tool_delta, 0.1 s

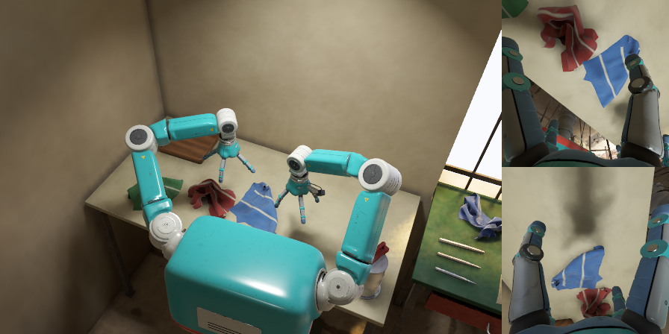R 163 1261 1079, 1 100 -1, -99 1 -15, 126, tips 0 -73 123, 96 0 109, 0 72 123, -96 0 109. L -81 1222 1219, 0 100 0, 36 0 93, 126, tips 0 73 123, 96 0 109, 0 -73 123, -96 0 109. Base. Camera 1460, 0 71 71, 100 0 0

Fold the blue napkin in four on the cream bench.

R499503503500500501485t500512500i501500499m500488500r499500499 L499500504500500504484t500487500i500500500m500512500r500500500 B500500500
